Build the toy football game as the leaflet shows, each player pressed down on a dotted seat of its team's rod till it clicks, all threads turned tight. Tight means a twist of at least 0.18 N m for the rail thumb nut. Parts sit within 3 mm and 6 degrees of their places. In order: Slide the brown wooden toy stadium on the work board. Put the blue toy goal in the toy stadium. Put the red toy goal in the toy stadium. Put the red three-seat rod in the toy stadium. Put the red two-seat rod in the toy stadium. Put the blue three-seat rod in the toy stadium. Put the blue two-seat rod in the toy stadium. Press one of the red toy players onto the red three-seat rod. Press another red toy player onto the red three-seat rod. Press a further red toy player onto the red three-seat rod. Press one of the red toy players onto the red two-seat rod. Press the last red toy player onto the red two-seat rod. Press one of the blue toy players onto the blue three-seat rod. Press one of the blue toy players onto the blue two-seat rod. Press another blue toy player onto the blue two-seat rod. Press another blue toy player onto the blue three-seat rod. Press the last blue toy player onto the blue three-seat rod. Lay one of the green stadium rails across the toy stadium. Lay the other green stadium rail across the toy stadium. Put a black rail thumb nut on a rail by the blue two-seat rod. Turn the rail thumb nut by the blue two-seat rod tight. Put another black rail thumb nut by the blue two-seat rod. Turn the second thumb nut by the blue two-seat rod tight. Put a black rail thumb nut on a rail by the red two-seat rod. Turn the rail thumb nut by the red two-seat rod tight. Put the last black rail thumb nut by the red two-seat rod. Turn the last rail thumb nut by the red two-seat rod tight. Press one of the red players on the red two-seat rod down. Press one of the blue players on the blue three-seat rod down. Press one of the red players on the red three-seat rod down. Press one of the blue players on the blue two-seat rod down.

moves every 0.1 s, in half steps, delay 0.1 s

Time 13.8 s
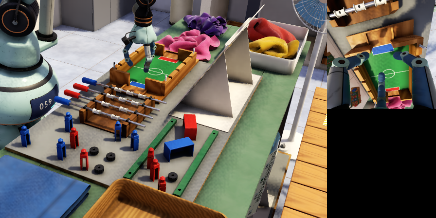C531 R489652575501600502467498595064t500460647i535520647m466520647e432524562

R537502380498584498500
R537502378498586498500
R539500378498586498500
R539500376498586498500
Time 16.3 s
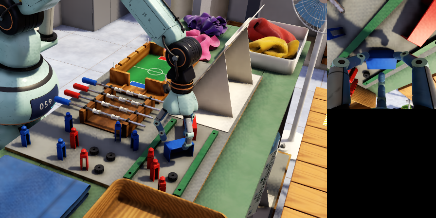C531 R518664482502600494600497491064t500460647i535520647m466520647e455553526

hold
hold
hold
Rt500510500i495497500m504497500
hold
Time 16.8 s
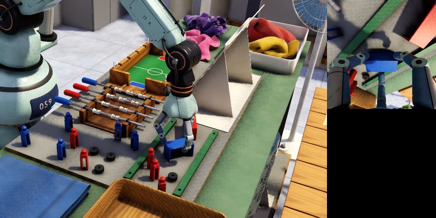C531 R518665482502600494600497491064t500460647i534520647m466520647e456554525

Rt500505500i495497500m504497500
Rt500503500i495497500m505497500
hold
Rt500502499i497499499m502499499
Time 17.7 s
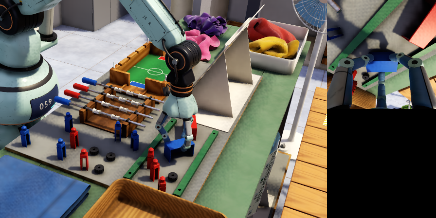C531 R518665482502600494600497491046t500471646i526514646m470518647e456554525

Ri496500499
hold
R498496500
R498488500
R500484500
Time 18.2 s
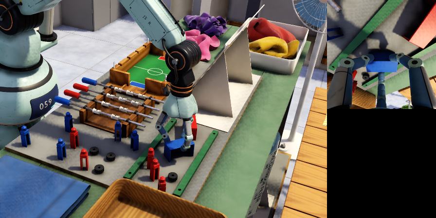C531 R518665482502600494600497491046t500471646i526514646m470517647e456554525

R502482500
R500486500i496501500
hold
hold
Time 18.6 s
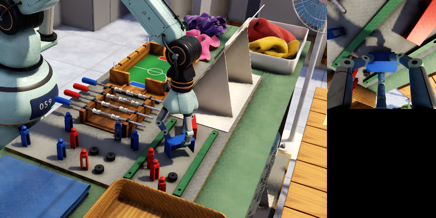C531 R518662482502600494600497492046t500471646i526514646m470517647e455552526

hold
R497472510500488500500
R490446521500474500500
R476436550500456500500i496498498m507496498
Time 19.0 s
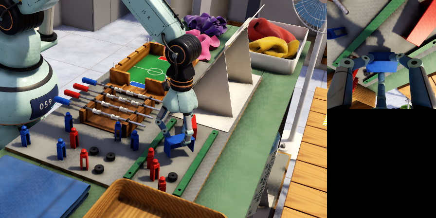C531 R518660483502600494600497495046t500471646i526515647m470517647e454551527

R462444578500442500500
R455458593500430500500
R453474595500424502500
R455488593500422502500
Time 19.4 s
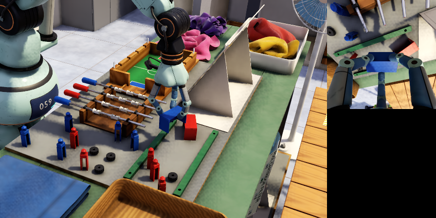C531 R511648498505600495593497536046t500471646i525514646m470517647e444537536

R457496591502422502500
R458498587502422502500
R460500585502422502500
R460500585502422502500
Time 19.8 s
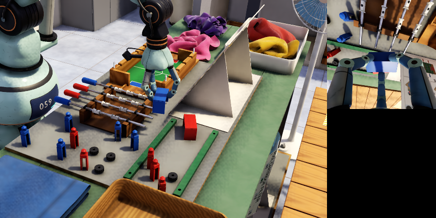C531 R501646518507600498558498582045t500471646i525513646m470517647e435528545

R458500587502422500500
R458502589502422500500i496501500
R457504591502424502500
R458508589500430502500
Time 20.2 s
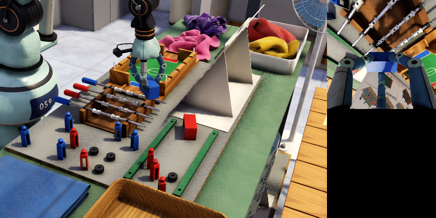C531 R492646537506600502502497600046t500471646i525514646m470517647e428523551

R460512583500438500500
R467514568502452500500
R474518552502466502500
R481524541502474502500m506495499
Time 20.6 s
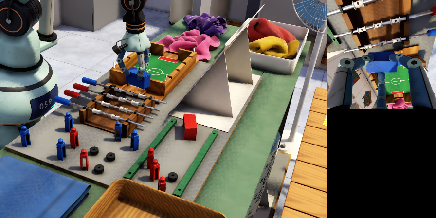C531 R484649555504600504457498590046t500471646i525514646m470517647e424520556

R485528535502478500500
R490536523502484500500i497500499
R495538512500490500500t500502499i498499499m506497498
R498524504500496500500
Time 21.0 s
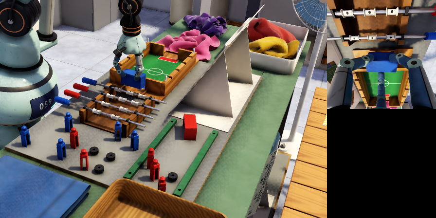C531 R480655562503600505443497582046t500471646i525514646m469517647e427522557

Rt500501499i499500499m505498498
Rt500503499i497500499m506496498
Ri496499499
hold
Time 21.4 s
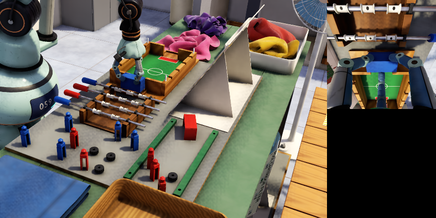C531 R480658563502600505441497581046t500471646i526514646m470518646e430523557

R504502504
R505502510i496500499
R505502512
R505502510502502500500
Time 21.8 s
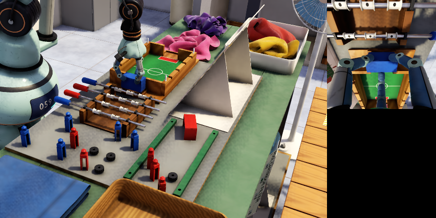C531 R481658564502600505441497581046t500471646i525513646m470517646e430523558

hold
R502502502
R500508500
R500514500
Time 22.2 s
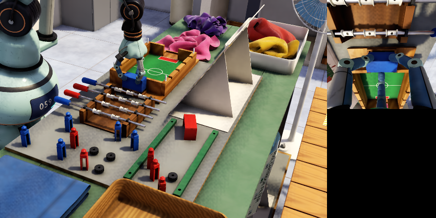C531 R481659565502600506442496581046t500471646i525514646m470517646e431523558

R500518500
R500516500
R500510500
hold
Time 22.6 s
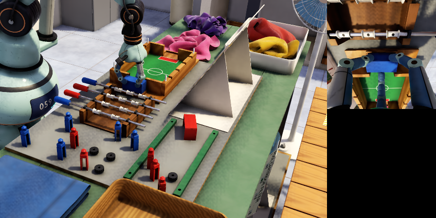C531 R481662565502600506442496581045t500471646i525514646m470517646e434525558

hold
Rt500501500i498500500m503497500
Rt500501500i500500501m501500500
Rt500498500i502501500m498501500
Rt500496500i504502500m497502500
Rt500491500i507505500m494503500
Rt500491500i507505500
Rt500495500m499500500
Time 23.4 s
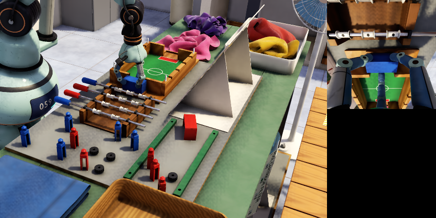C531 R481662565502600506442496581054t500467646i529515646m467519647e435525558

Ri502502500m502499500
hold
hold
R502478494t500498501i502501501m499500500
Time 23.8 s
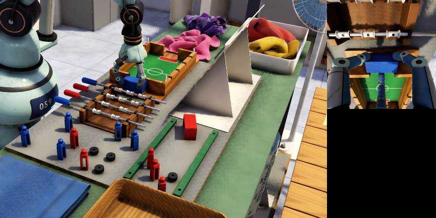C531 R481662565502600506442496581061t500462646i533519646m466520647e435525558

R511460483
R529464452498500502500i501501500
R548478421
R561490404498502504500
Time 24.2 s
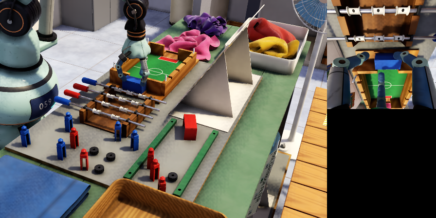C531 R485656558502600506442496581064t500460647i535520647m465520647e431524557

R563494398498504504500
R563498398496504504500
R565498398496504504500
R565500398496504504500
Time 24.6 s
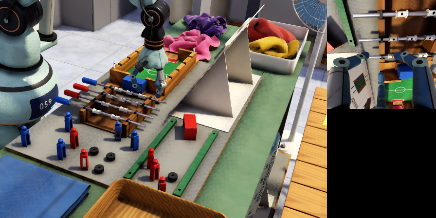C531 R499655536499600504444496583065t500460647i535520647m465520647e439529549

R565502396496506506500
R569502399494504506500
R571500403494504504500
R577500407496504502500
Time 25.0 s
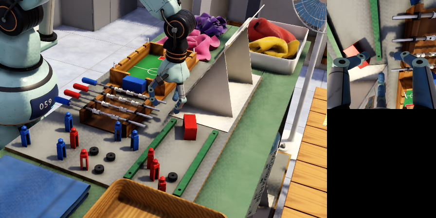C531 R514655514495600502447495585065t500460647i535520647m465520647e450540540

R578500423498504502500
R564502474498502502500
R547506521496502502500
R527516538
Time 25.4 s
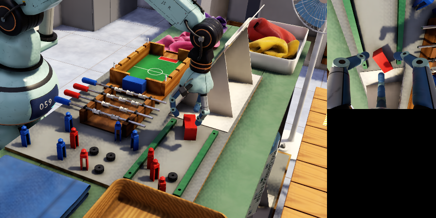C531 R529655503492600501449495586065t500460647i535520647m465520647e460554533

R516524529
R507518513
R502506504
hold
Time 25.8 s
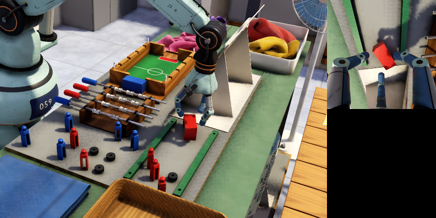C531 R532659508492600500449496586065t500460647i535520647m465520647e463558536

hold
R500508500
R500518500
R500524500
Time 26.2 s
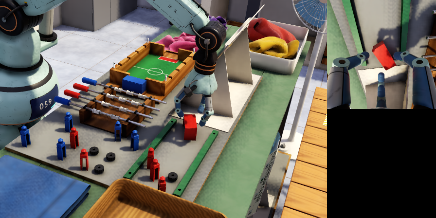C531 R531660508492600500449496586065t500460647i535520647m465520647e463558536

R500526500
R498522500
R498518500
R500510500
